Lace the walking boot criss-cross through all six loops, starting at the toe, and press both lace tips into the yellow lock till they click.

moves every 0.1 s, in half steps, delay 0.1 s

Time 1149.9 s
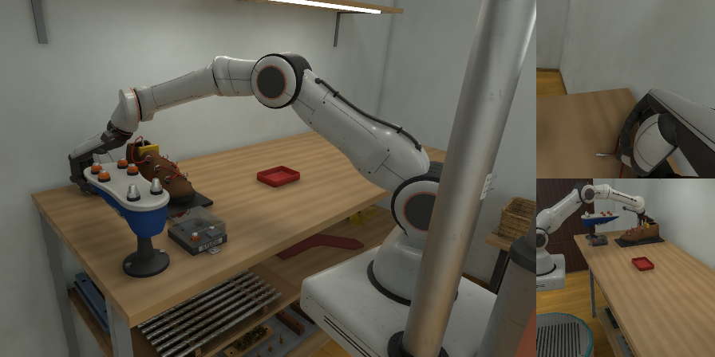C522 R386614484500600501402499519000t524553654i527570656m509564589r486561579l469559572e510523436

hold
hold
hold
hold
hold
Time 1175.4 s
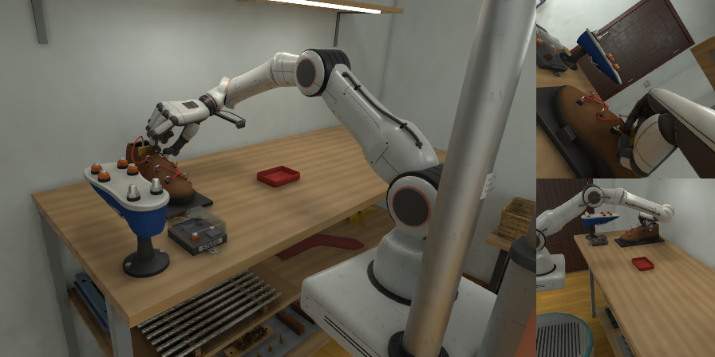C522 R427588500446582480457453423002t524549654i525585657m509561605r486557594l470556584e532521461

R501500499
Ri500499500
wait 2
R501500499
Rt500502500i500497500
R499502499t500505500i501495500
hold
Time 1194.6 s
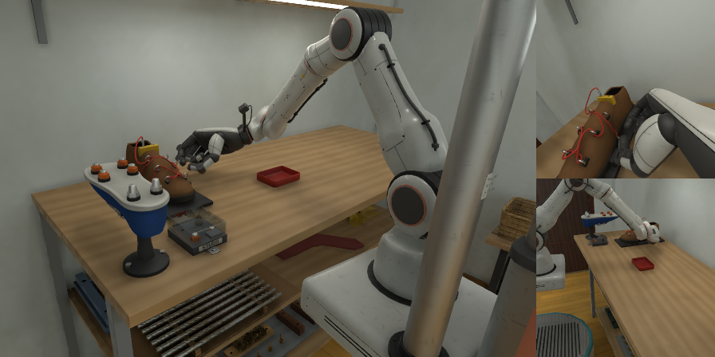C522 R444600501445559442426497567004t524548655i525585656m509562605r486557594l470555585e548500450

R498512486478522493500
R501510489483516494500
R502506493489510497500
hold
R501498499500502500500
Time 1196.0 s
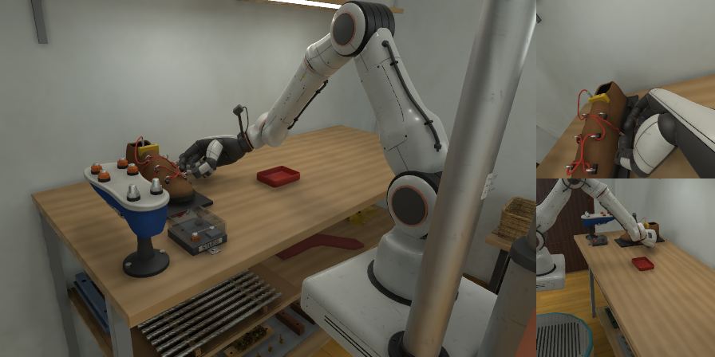C522 R443602499439554442436510576004t524548655i525585656m509562605r486557594l470555585e548499448

R486506502499482499500
R483508502500476500500
R483510499500478500500
R486508496499486501500
R492504494499494501500
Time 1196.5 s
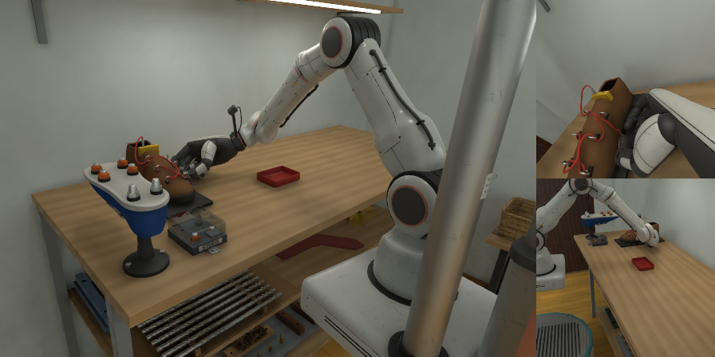C522 R439605499451554431424511564004t524548655i525585656m509562605r486557594l470555585e543507455

R496504493500498500500
R497502494
R497502494
hold
hold
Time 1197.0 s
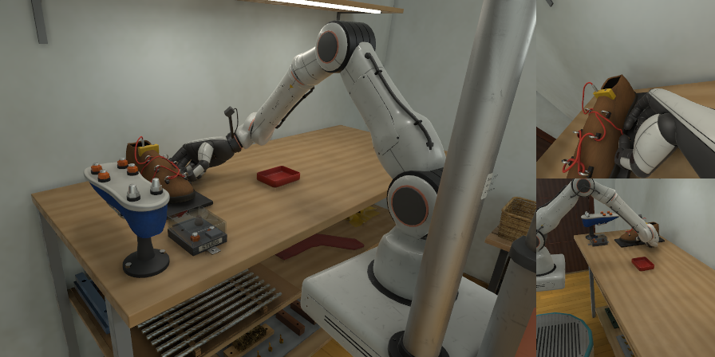C522 R438606498452554431422511562004t525548655i525585656m509562605r486557594l470555585e542507455

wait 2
R500502497t500503500i500498501
Rt500505500i500496501
Rt500505500i501495500
R500502494t500504500i501495500
Rt499503500i500495500
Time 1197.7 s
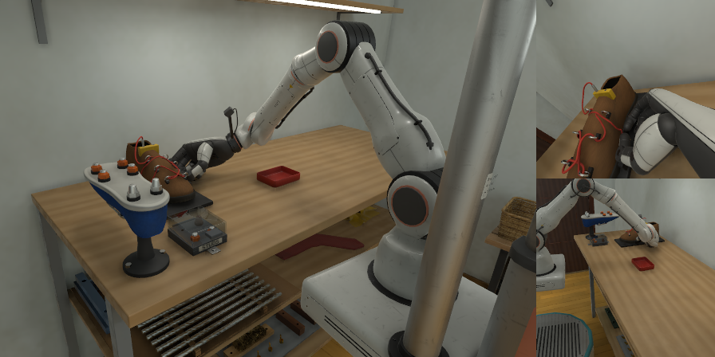C522 R438606498452554431423511562000t525554655i526580657m509562605r486557594l470555585e542507455

Rt499503500i500495500
Rt499504500i500495500
Rt500500499i500499500
Rt500502498i500498499m500500499r500500499l500500499
Rt501503498i501497498m500500495r500500496l501500496
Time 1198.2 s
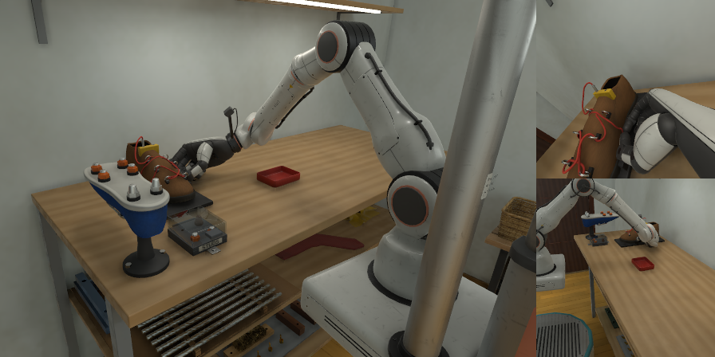C522 R438606498452554431423511562000t524555655i526577657m509562605r486557593l470555584e542507455

Rr500500496
Rt500504498m500500495r500500496l501501496
R502500496m500500496r500500496l501501496
R503498497m500500496r500501496
R504496499m500500496r500501496l500501497
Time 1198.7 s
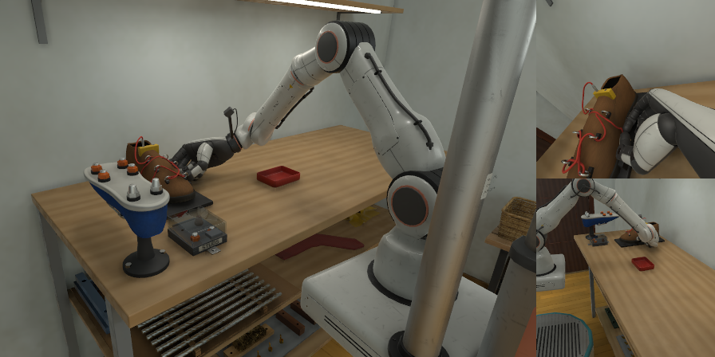C522 R438606498452554431423511562000t525555655i527577657m509562597r486557586l470556578e542508455

R508492503m500500496r500501497l500501497
R510488508t500503499m500501497r500502498l500501498
R512482511t501502499i500498499m500501500l500501500
R512476511m500500502r499501501l500500501
R511474509m500500503l500499502
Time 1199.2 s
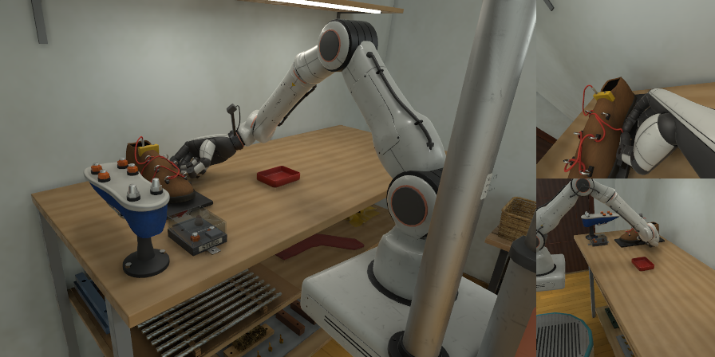C522 R440602500452553431423511562000t524555655i526577657m509563594r486559584l469558576e544506455

R510474508r500500502
R508480506
R506486503
R503492500
hold
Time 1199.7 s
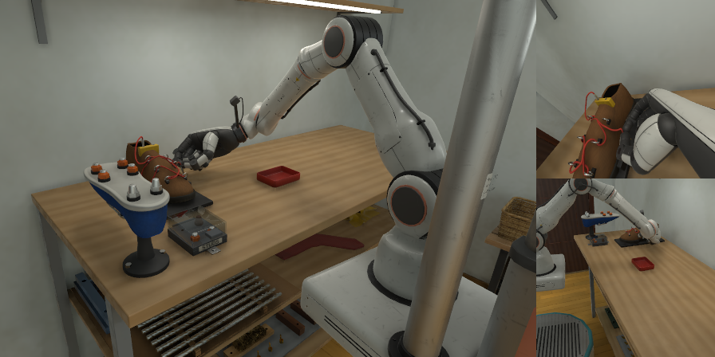C522 R442598501452553431423511562000t524555655i526577657m509563596r486559586l469557577e545505454

hold
R503492497500502494500
R502486496502504490500
R499474493505508482500
R499466493506512473500
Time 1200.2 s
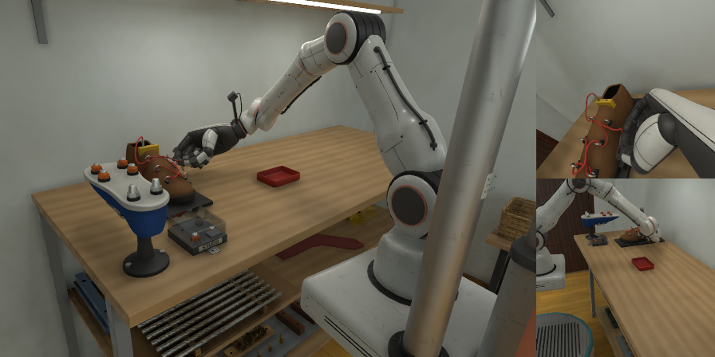C522 R442596501454558433426517565000t524555655i526577657m509563596r486559586l469557577e546501450

R499460490506514471500i500497499
R498466489506516471500t501503499r500500499
R495470488507522472500i501496498m500500499l501501499
R495472486506524473500t501504499m500500498r499501498l501501498
R494476484504526475500t501504498m500500497r499501497
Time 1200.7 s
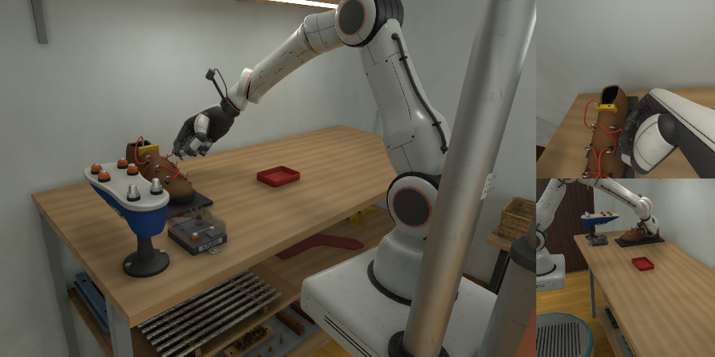C522 R441588499459571443446531578000t525555655i527577657m509563595r486559584l470558576e549492437

R492480485505528476500l500501498
R491480484505528476500m500501498
R491480484504528478500
R491484487505528479500
R489488488505530479500
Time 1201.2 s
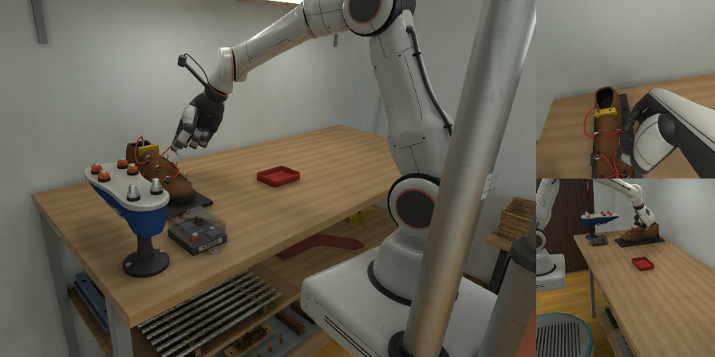C522 R438583496461581457476536590000t525555655i527577657m509564592r485560582l469559574e549489427

R488490487505532482500
R486494488506532486500
R485494489506534489500
R485496489505534487500
R485498492505532487500
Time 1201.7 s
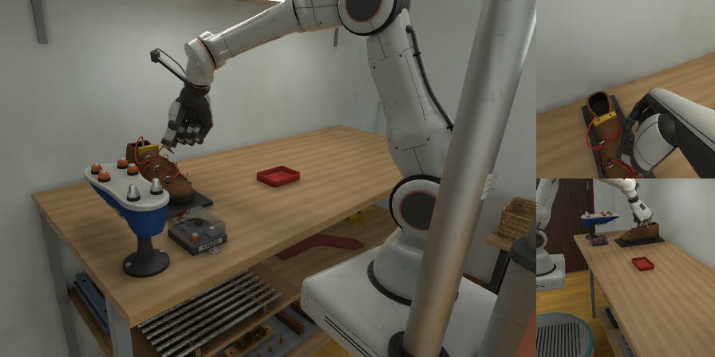C522 R434582494460588474510533594000t525555655i527577657m509564592r485560582l469559574e545489423

R485500495506534489500
R486502499508534490500
R486502505509534492500
R487504506509534495500
R487504506507532496500
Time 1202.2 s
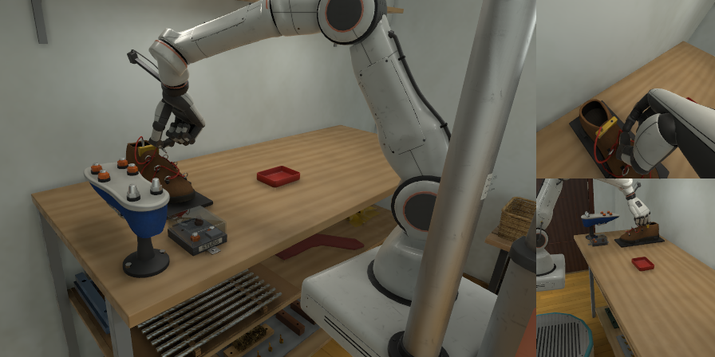C522 R429582496461592493542524587000t525555655i527577657m509564592r485560582l469559574e535494423

R491502505504524496500
R496502504503514497500
R500500503501506499500
hold
Rt500502499i500497498m500499501r500500501l501499501
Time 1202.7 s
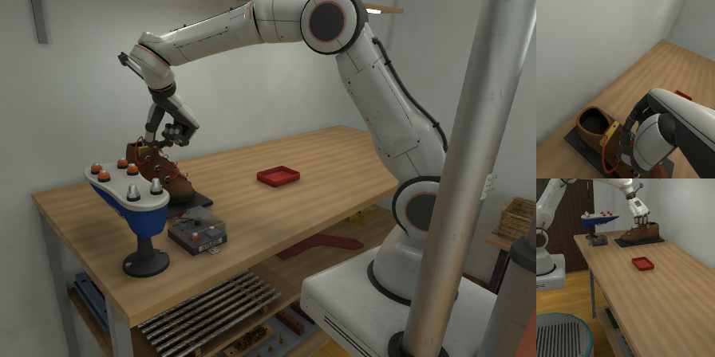C522 R428583497463593501553521582000t525555655i527577657m509564592r485560582l469559574e530497423

Rm500499503r500499502l501499502
Rm500499503r500499502l501499502
R503498500500502500500m500500503r500500502
R503498503501506499500
R500500506504510499500
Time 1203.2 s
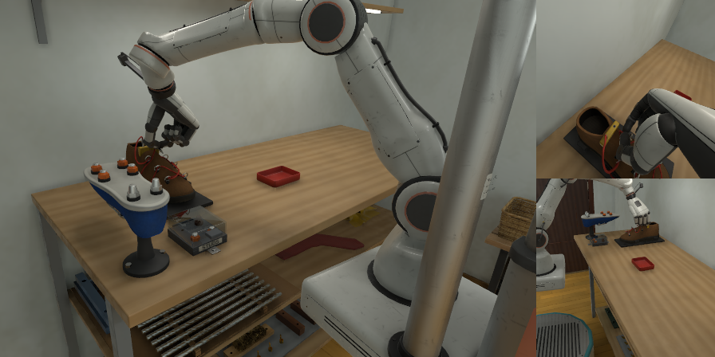C522 R428583498463593502555520581000t525555655i526577657m510562596r486559585l469557577e530497423

R500502508504514499500
R501502510504516499500
R502504509503514497500
R504506504503512497500
R506506503503510497500
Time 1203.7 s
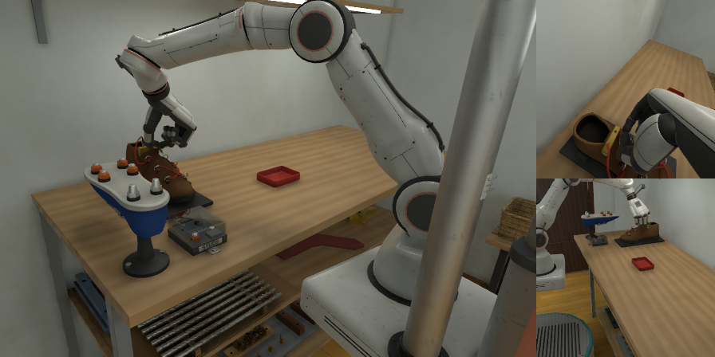C522 R428584500466593510566516574000t525555655i526577657m510563596r486559585l469557577e525501424

R504504502501506499500
R504502502501504499500
hold
hold
hold
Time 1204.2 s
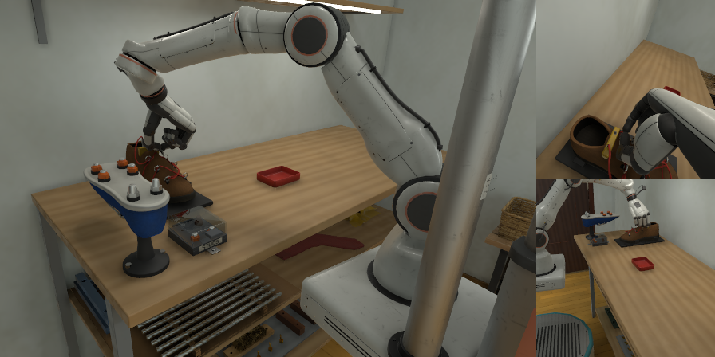C522 R428585501467594512568515572000t525555655i526577657m510563596r486559585l469557577e524502425

hold
hold
R504498499
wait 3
R506498500499500501500
R506500500496500501500
R507500499493500501500
R507502496491498502500
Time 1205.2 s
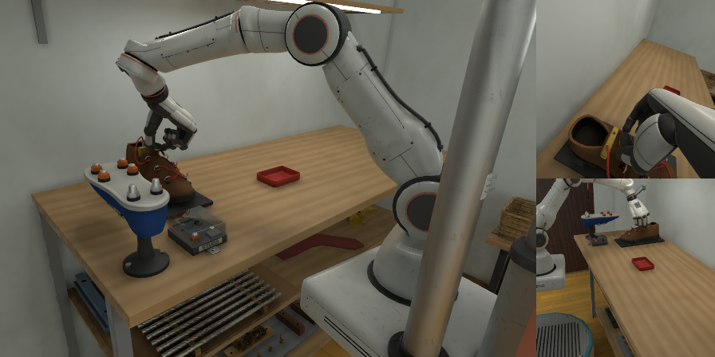C522 R429586501467594510568517571000t525555655i526577657m510563596r486559585l469557577e524502425

R510504496489498502500
R510504496487498501500
R509504498486496502500
R510504496484496501500
R510502496484496501500
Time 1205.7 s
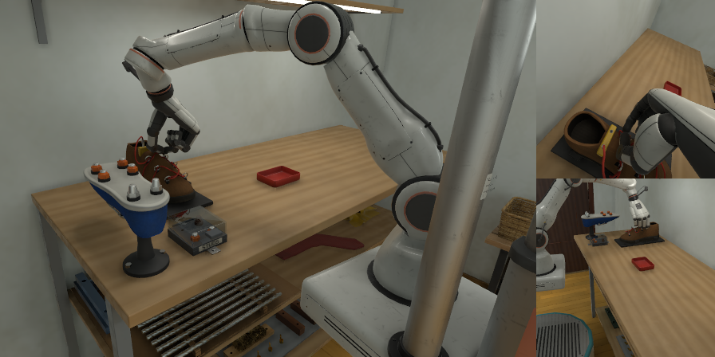C522 R430588499466594498566526570000t525555655i526577657m510563596r486559585l469557577e526502427

R507502496484496501500
R506502497490498501500
R504500499493498501500
hold
hold
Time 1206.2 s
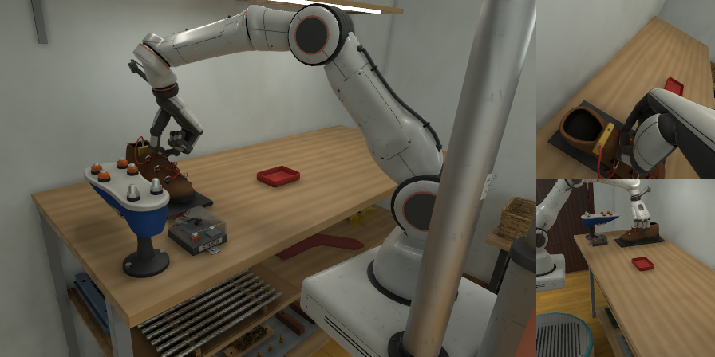C522 R431589498465593487564533569000t525555655i526577656m510563596r486559585l469557577e526502430

hold
Ri500499499m499500502r500499501l501500502
Rt500499499i500503500m499499504r500498504l501498503
Rt500495499i499507500m500498506r500497505l501497504
Rt500493500i499508500m500498506r500498505l501498504
Rm500500503r500500503
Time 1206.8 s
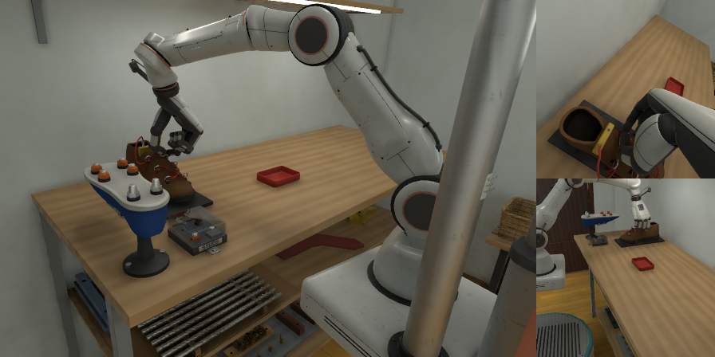C522 R432589498465593487564533569000t525552654i526582656m509561601r486556590l470555581e526502430

Rm500501503r500500503l500500502
Rr500501502l500501502
Rm500501502
hold
hold
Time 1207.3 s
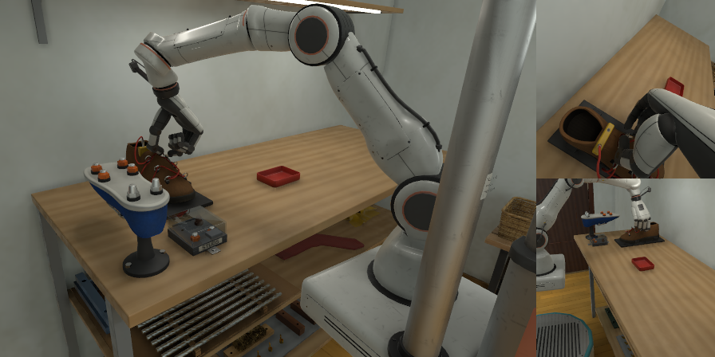C522 R432589498465593487564533569004t525548654i525586656m509561605r486557593l470555584e526502430

hold
hold
hold
hold
hold
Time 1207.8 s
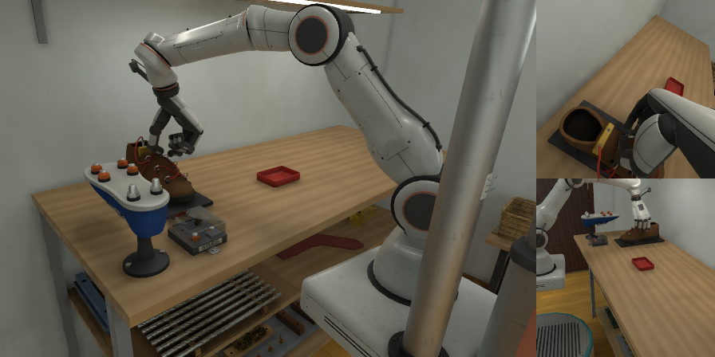C522 R432589498465593487564533569004t525548654i525586656m509562605r486557594l470555584e526502430

hold
hold
hold
hold
hold
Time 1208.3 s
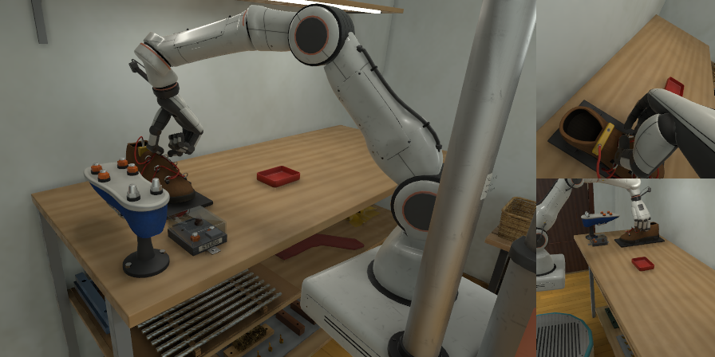C522 R432589498465593487564533569004t525548654i525586656m509562605r486557594l470555584e526502430

hold
hold
hold
hold
hold
